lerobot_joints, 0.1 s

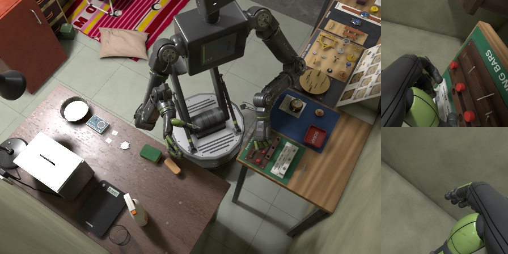R joints 31 34 11 138 24 -81 104, 491 -301 1249, 84 54 -7, 54 -84 6, 96, tips 15 -12 123, 21 106 124, 4 106 125, -13 107 122, -28 104 102. L joints 36 30 -59 115 9 -72 9, 485 72 855, 43 29 -85, -65 76 -7, 33, tips 17 -13 113, 16 -79 112, 6 -44 74, -10 -40 66, -21 -39 59. Torso joints 427. Base. Camera 951 -455 2338, -42 15 -90, 40 92 -3
{"right_j1.pos": 30.9, "right_j2.pos": 34.0, "right_j3.pos": 11.2, "right_j4.pos": 138.2, "right_j5.pos": 23.6, "right_j6.pos": -80.5, "right_j7.pos": 104.2, "right_grip.pos": 100, "right_thumb_x.pos": 14.9, "right_thumb_y.pos": -12.0, "right_thumb_z.pos": 123.1, "right_index_x.pos": 21.1, "right_index_y.pos": 105.6, "right_index_z.pos": 124.2, "right_middle_x.pos": 3.9, "right_middle_y.pos": 106.3, "right_middle_z.pos": 125.3, "right_ring_x.pos": -12.5, "right_ring_y.pos": 106.7, "right_ring_z.pos": 121.6, "right_little_x.pos": -28.1, "right_little_y.pos": 104.4, "right_little_z.pos": 102.2, "left_j1.pos": 35.7, "left_j2.pos": 29.6, "left_j3.pos": -59.4, "left_j4.pos": 115.1, "left_j5.pos": 8.9, "left_j6.pos": -71.5, "left_j7.pos": 8.5, "left_grip.pos": 35, "left_thumb_x.pos": 16.5, "left_thumb_y.pos": -12.8, "left_thumb_z.pos": 113.5, "left_index_x.pos": 15.9, "left_index_y.pos": -79.1, "left_index_z.pos": 112.0, "left_middle_x.pos": 6.4, "left_middle_y.pos": -43.5, "left_middle_z.pos": 74.4, "left_ring_x.pos": -9.9, "left_ring_y.pos": -40.3, "left_ring_z.pos": 65.8, "left_little_x.pos": -21.1, "left_little_y.pos": -39.2, "left_little_z.pos": 59.1, "t1.pos": 427.4, "forward.pos": 0.0, "left.pos": 0.0, "turn_left.pos": 0.0}

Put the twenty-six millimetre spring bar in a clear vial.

{"right_j1.pos": 30.9, "right_j2.pos": 33.9, "right_j3.pos": 11.2, "right_j4.pos": 138.1, "right_j5.pos": 23.5, "right_j6.pos": -80.5, "right_j7.pos": 104.2, "right_grip.pos": 100, "right_thumb_x.pos": 14.9, "right_thumb_y.pos": -12.0, "right_thumb_z.pos": 123.1, "right_index_x.pos": 21.1, "right_index_y.pos": 105.6, "right_index_z.pos": 124.3, "right_middle_x.pos": 3.9, "right_middle_y.pos": 106.3, "right_middle_z.pos": 125.3, "right_ring_x.pos": -12.6, "right_ring_y.pos": 106.7, "right_ring_z.pos": 121.6, "right_little_x.pos": -28.1, "right_little_y.pos": 104.3, "right_little_z.pos": 102.2, "left_j1.pos": 30.5, "left_j2.pos": 30.0, "left_j3.pos": -62.4, "left_j4.pos": 118.9, "left_j5.pos": 0.9, "left_j6.pos": -71.8, "left_j7.pos": 10.8, "left_grip.pos": 22, "left_thumb_x.pos": 16.3, "left_thumb_y.pos": -23.4, "left_thumb_z.pos": 106.2, "left_index_x.pos": 16.9, "left_index_y.pos": -69.5, "left_index_z.pos": 107.5, "left_middle_x.pos": 6.4, "left_middle_y.pos": -43.6, "left_middle_z.pos": 74.4, "left_ring_x.pos": -10.0, "left_ring_y.pos": -40.1, "left_ring_z.pos": 65.1, "left_little_x.pos": -20.8, "left_little_y.pos": -39.2, "left_little_z.pos": 59.1, "t1.pos": 427.4, "forward.pos": 0.0, "left.pos": 0.0, "turn_left.pos": 0.0}
